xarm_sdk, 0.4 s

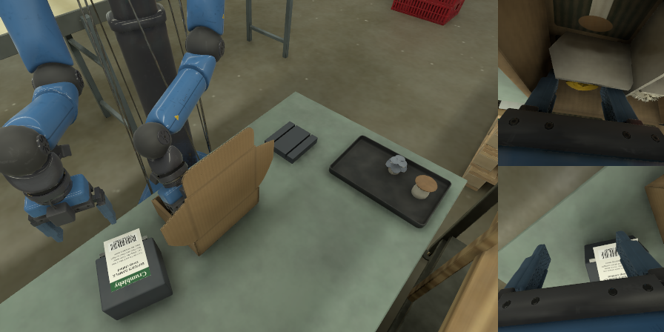R 504 -236 941, 0 0 -100, 0 100 0, 94. L 548 -5 864, 51 23 -83, -41 91 0, 60. Base. Camera 907 -26 1476, -60 23 -77, 38 93 -2
right.set_servo_cartesian([503.8, -236.2, 941.1, -180.0, 0.0, 180.0])
right.set_gripper_position(850)
left.set_servo_cartesian([547.6, -5.2, 863.7, -179.8, 34.0, -155.7])
left.set_gripper_position(541)
base.move(0.0, 0.0, 0.0)

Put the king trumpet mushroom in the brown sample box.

right.set_servo_cartesian([503.8, -236.1, 941.3, -180.0, 0.0, 180.0])
left.set_servo_cartesian([540.8, 4.1, 924.6, -181.6, 35.2, -157.7])
base.move(-0.1, 0.0, 0.0)
